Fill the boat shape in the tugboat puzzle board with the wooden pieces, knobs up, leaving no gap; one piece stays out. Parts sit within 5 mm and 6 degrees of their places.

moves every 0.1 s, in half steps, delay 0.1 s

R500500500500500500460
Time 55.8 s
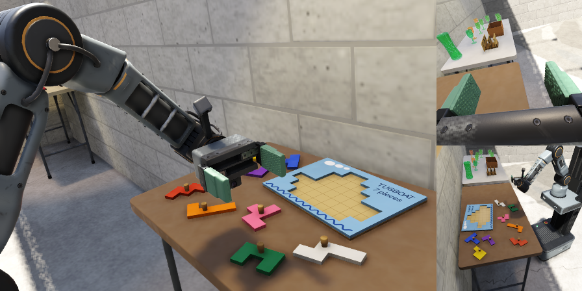C520 R507568383551507414414501449094e442508375

R498500501506496504460
R496498501517488511460
R492494503525482517460
R490494508527478518460
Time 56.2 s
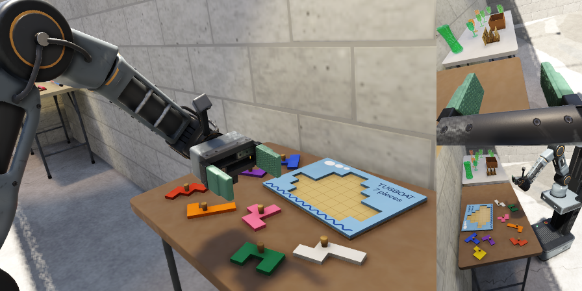C520 R506568383555516418417500444079e440506373

R489492510525476519464
R486490513524476521500
R484486514524476521500
R484486516522476522500
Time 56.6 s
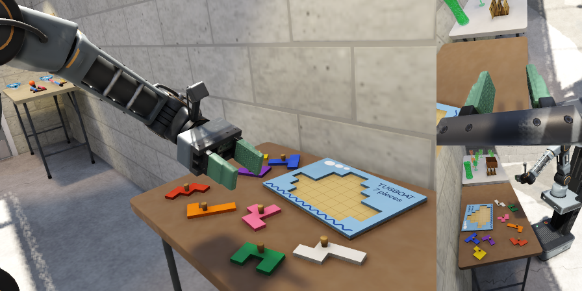C520 R503566386564541435429500430039e430498360

R484486516520476523500
R484486514521476525500
R486486513519476525500
R487486513519474525500
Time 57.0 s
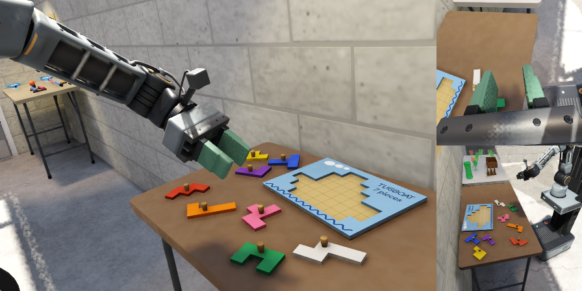C520 R500563388565559452441500419038e424495352

R490490514516474522500
R489492512513476521500
R492494509511482520500
R496496506510486518500
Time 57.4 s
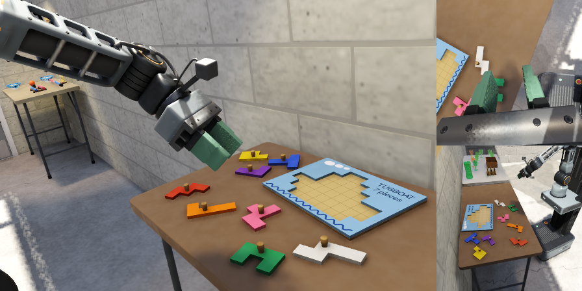C520 R498561391561574470456500410038e418493344

R499498504506492513500
R501500502502496506500
R500500500
hold
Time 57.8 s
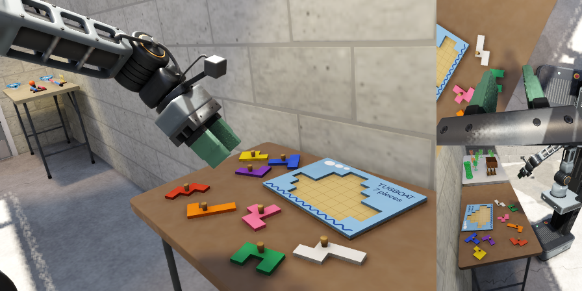C520 R498561392557579476461500408038e417493342

hold
B503500504
B510500514
B521501529
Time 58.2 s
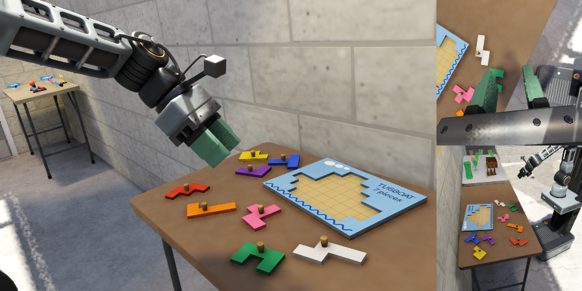C520 R497561394557579477462500407038e418493343

B532501544
R501500504 B541502555
B547503564
R499500503 B552503571
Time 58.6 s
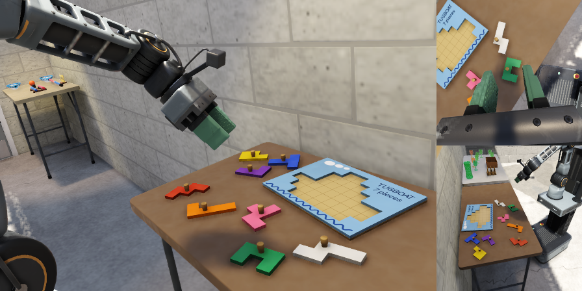C520 R497561416559579484474500403038e423493353

B555504574
B558504577
B556504575
B553504569
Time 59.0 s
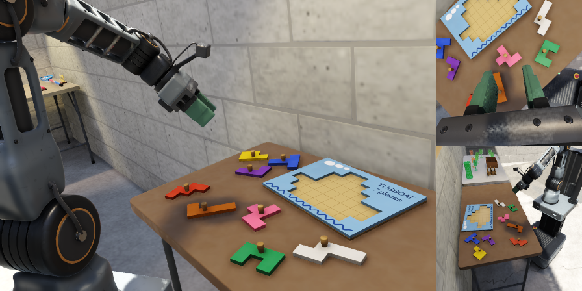C520 R488561454561579498496500400038e430493375

B546503562
B539502551
B531502539
R501500497 B522501528
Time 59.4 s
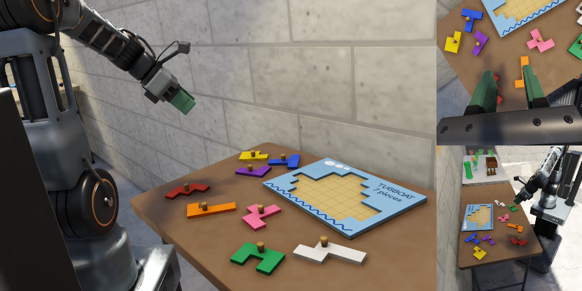C520 R475561484561579509515500401038e432493399

R501500497 B511501513
hold
hold
hold
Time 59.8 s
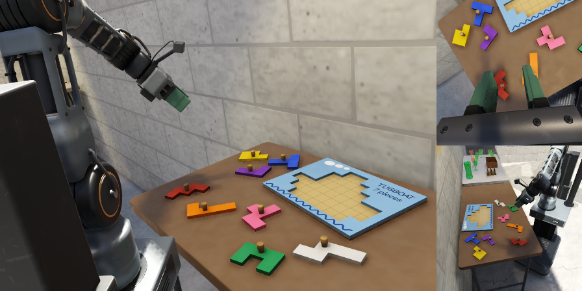C520 R473561487561579511517500401038e432493402

hold
R502512493503508497500 B500500500
R503528484504516494500
R506560475503522495500
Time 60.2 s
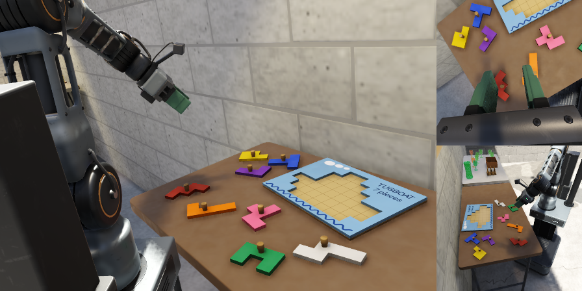C520 R473562486562578509513501401038e432493402

R510588467497526499500
R511606465496528501500
R509610465499528503500
R509610465499528504500
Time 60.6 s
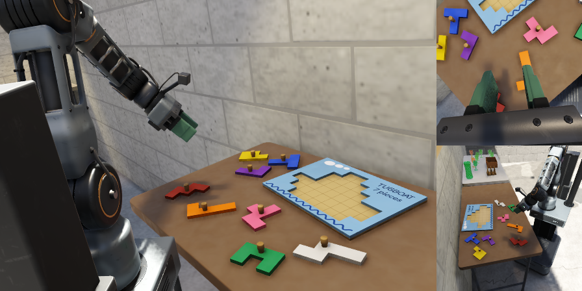C520 R475581479564577497495500400038e434494409

R508610468499530504500
R507604470499528504500
R506594475499526503500
R504568480498520501500
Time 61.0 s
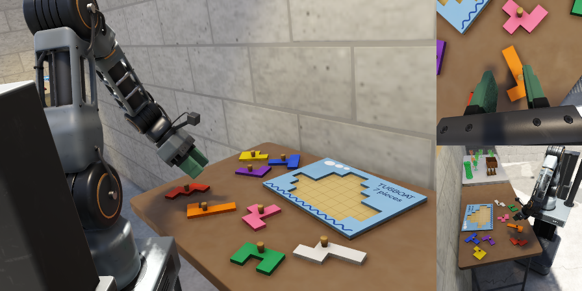C520 R477604472560579483474499403038e437498425

R502542489500514500500
R500518494
hold
hold
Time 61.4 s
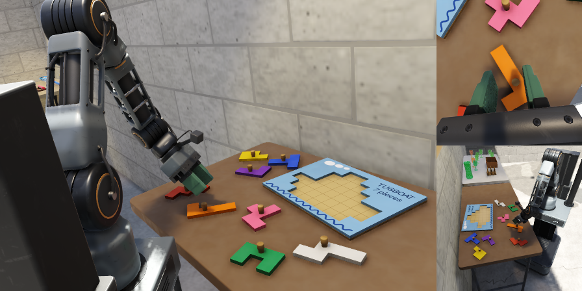C520 R478612470558578478466499406038e439502433

hold
R503516497
R504534492499500498500
R504546492
R501548496
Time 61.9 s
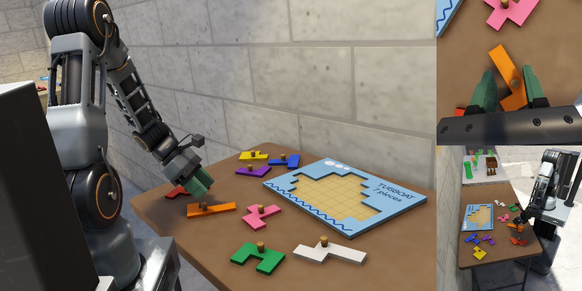C520 R478615469558578478466499406038e440504436

R499540498
R500528500
R500514500
hold
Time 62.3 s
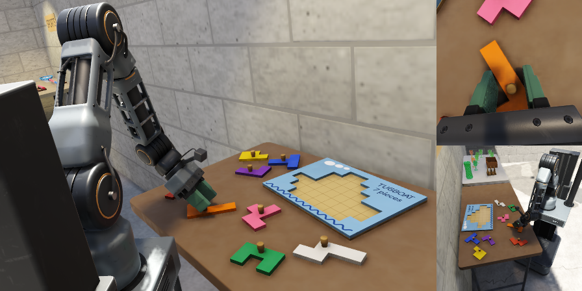C520 R478624469559578478466499406038e442508443

hold
hold
R500500500500500500462
hold
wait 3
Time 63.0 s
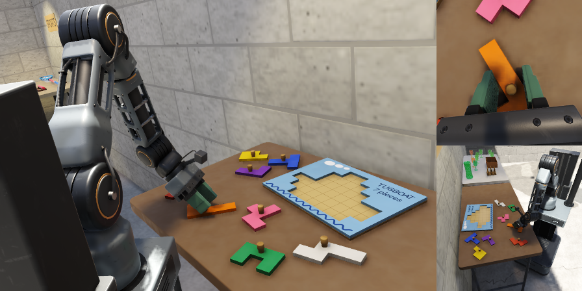C520 R478624469559578478466499406032e442508443

hold
hold
hold
hold
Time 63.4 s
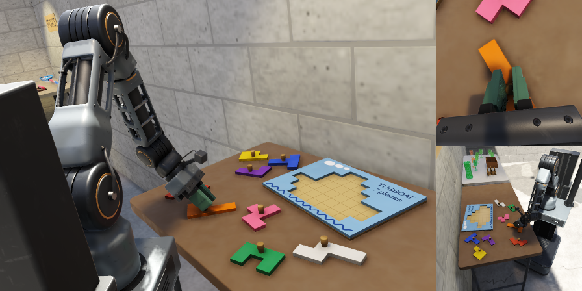C520 R478624469559578478466499406013e442508443

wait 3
R500482500
R504466499
R518454498500496500500
R539452497500494500500
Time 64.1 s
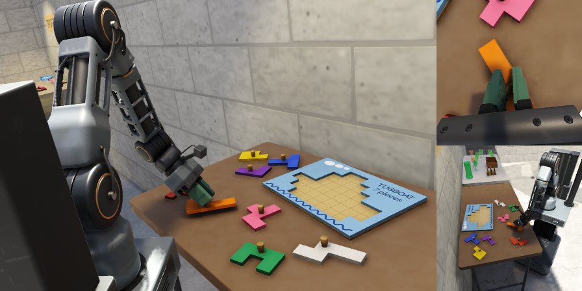C520 R479619469559578478466499406013e441506440

R571458493500490500500
R598468490501488502500
R613480489501486502500
R617488490500486500500
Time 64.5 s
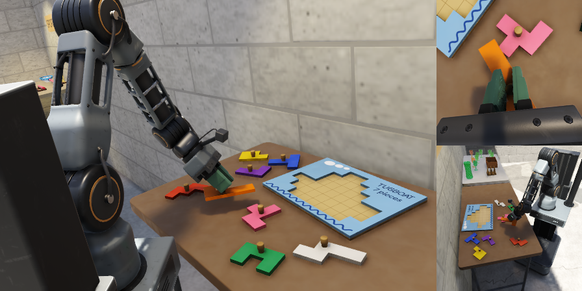C520 R499611467559579484475499403013e448502430

R613496491500484500500
R615498491500484500500
R615498491500486500500
R617498490499486498500
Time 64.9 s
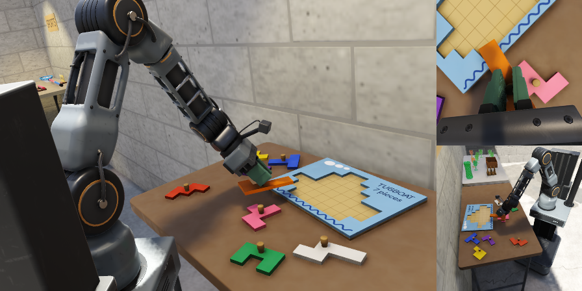C520 R520611466560579489484499401013e456504429

R617498490499484498500
R617500490499484498500
R617500490501484496500
R613502489501486496500
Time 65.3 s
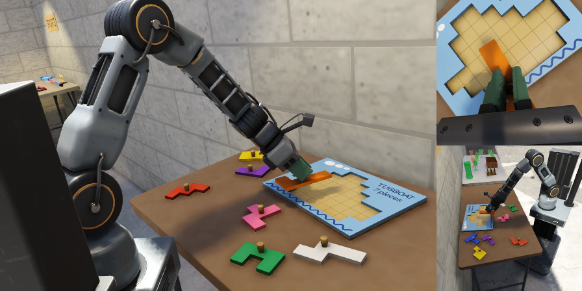C520 R547611464561579496496498400013e470510428

R594504491501486496500
R572508495501486497500
R544520500502490499500
R523530501
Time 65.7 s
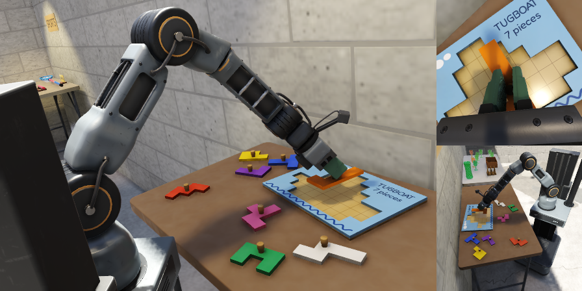C520 R563613463563578502505499400013e479516427

R509532501500498500500
R501528502
R498518501
hold
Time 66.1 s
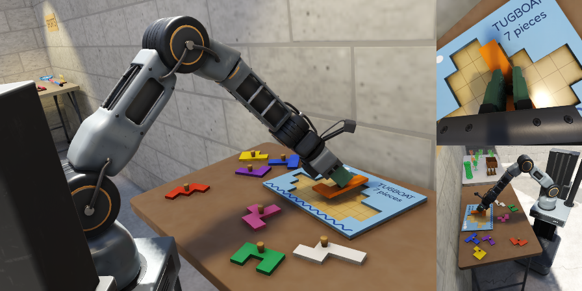C520 R564618463563578503506499400013e481519428

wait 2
R500500500
R501502497
R502506493
R501510496
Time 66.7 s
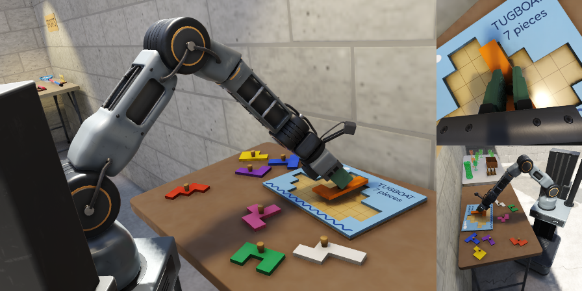C520 R564619462563578503506499400013e482519428

R499510498
R500510500
R500510500
R500510500
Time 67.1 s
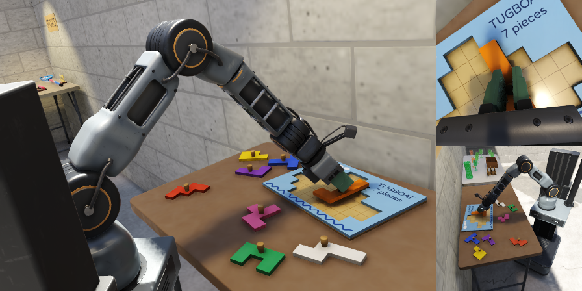C520 R564621462563578503506499400013e482520429

R500508500
R500506500
R500506500
R500504500
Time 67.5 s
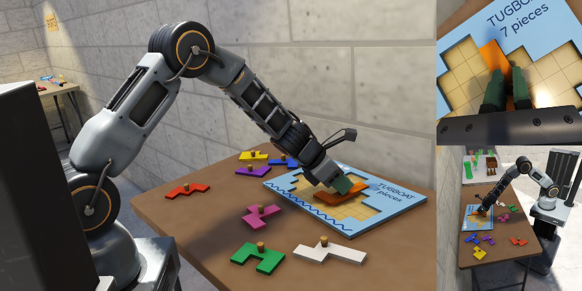C520 R564623462563578503506499400013e483521429

hold
hold
R500500500501500502525
hold
hold
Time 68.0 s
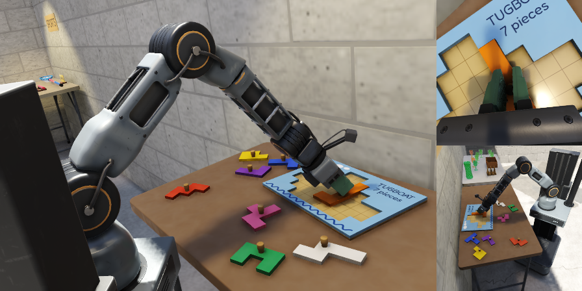C520 R564623462562578503506499400013e483522429

hold
hold
hold
hold
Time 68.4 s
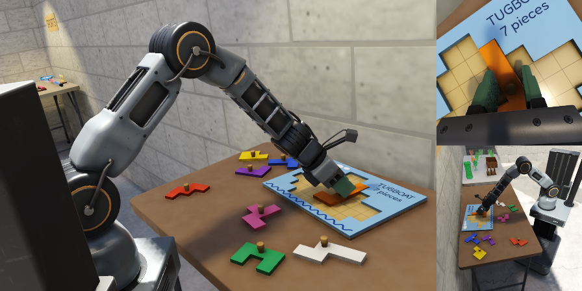C520 R564623462562578503506500400038e483522429

hold
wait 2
R500488500
R497474499
R488464489499508498500
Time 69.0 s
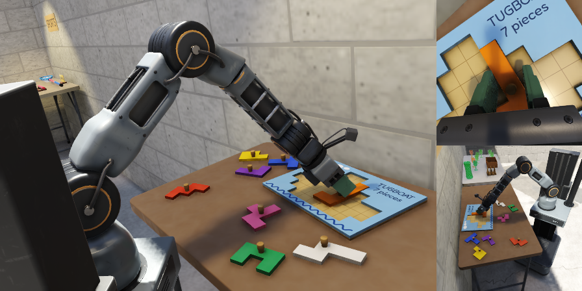C520 R564621462562578503506500400038e482520428

R476464479499518498500
R459470465500528500500
R444478453501536504500
R431486445499538504500
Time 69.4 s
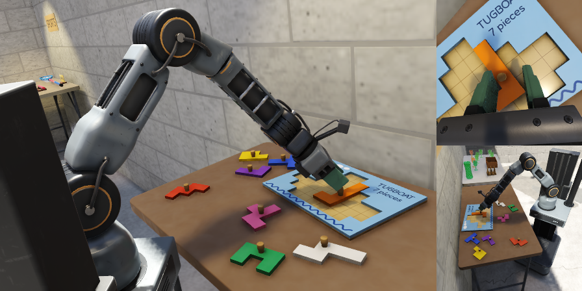C520 R558615456562578494491500400038e478515427

R424492439499538504500
R421498436499540504500
R419502435499540503500
R417502437501538502500
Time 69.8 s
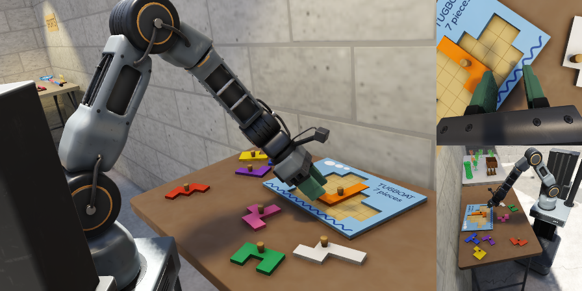C520 R540613441555580475460499408038e468507423

R417502437500538500500
R419502437498540501500
R419504437498540501500
R423506440498540501500
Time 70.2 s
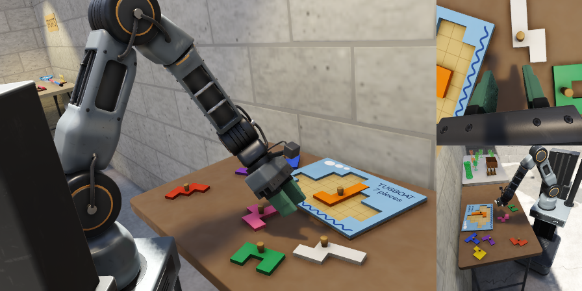C520 R524613428546579461437499423038e462502419

R426510445498538501500
R438514455500536500500
R449516462499534498500
R466516474497528499500
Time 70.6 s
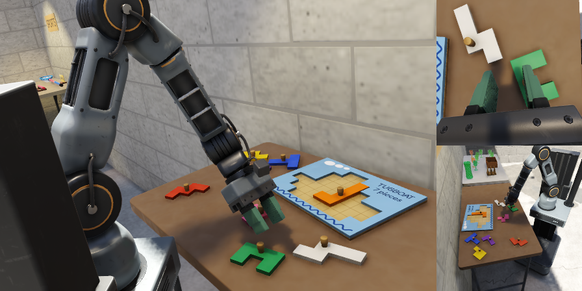C520 R511615418535579450419499442038e460501418

R477514482498520501500
R489508493
hold
R500500500
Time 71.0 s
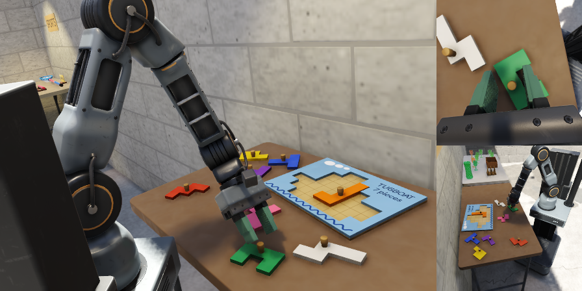C520 R507617416531578446414499449038e461502419

hold
hold
R502510499
R502520499500502500500
R502526499
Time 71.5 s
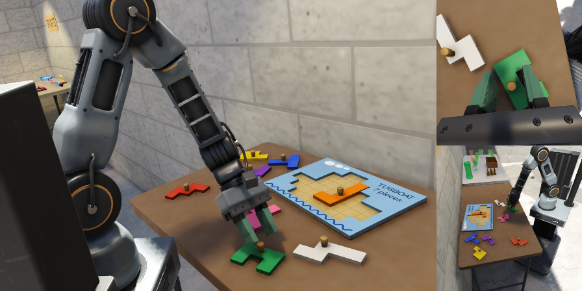C520 R508618415531578446414499449038e462502419

R502526499
R502522499
R500516500
R500508500
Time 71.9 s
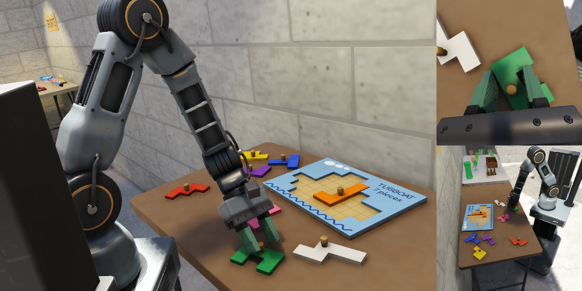C520 R508623415530578446414499450038e466505422

hold
hold
R500500500500500500462
hold
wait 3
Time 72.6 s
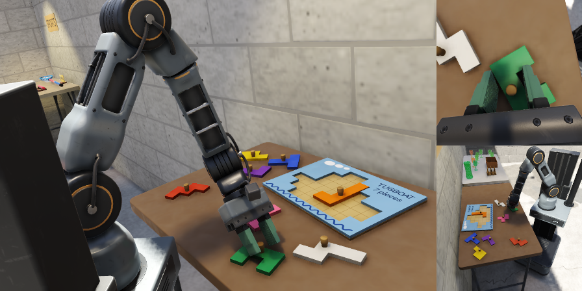C520 R508624415530578446414499450037e467506423

hold
hold
hold
hold
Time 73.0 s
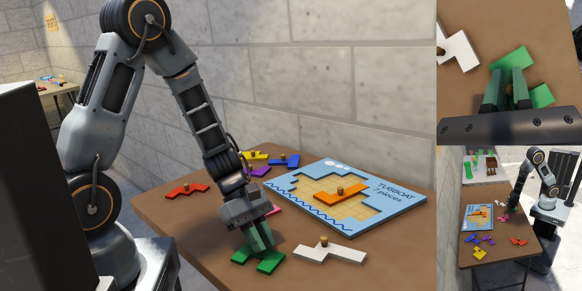C520 R508624415530578446414499450013e467506423

hold
R500482500
R501466502500498500500
R508456510500490500500
R521454525500480500500
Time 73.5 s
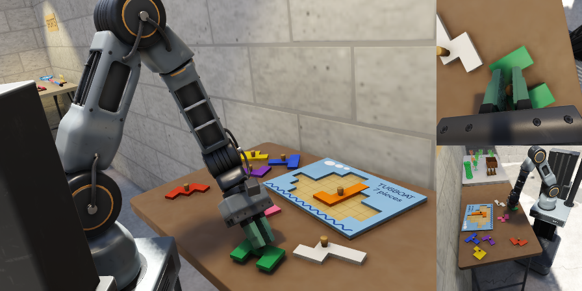C520 R508621415531578446414499449013e464504421

R536458545500470500500
R547468558500464500500
R556480572500460500500
R560488579503460501500
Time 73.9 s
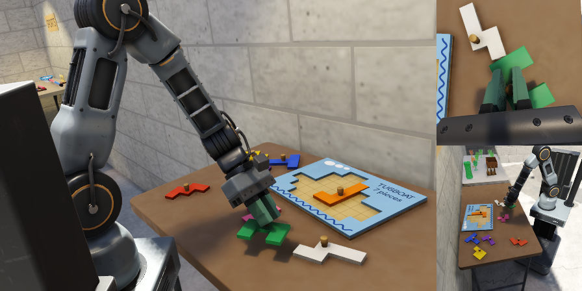C520 R515612424540579453425499433013e459501418

R563494580503460501500
R564498582501460502500
R564500584500458500500
R562500583502460499500
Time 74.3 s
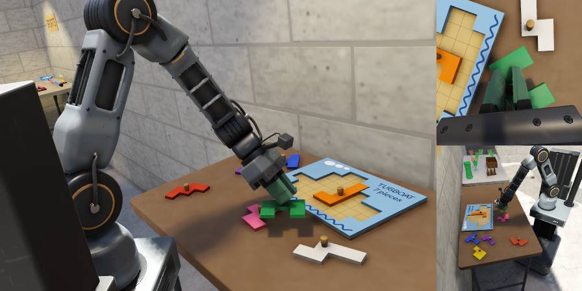C520 R527611441551580467448498415013e462504423

R562500583502460499500
R561500581501460497500
R558500577501458497500
R551500569501458497500
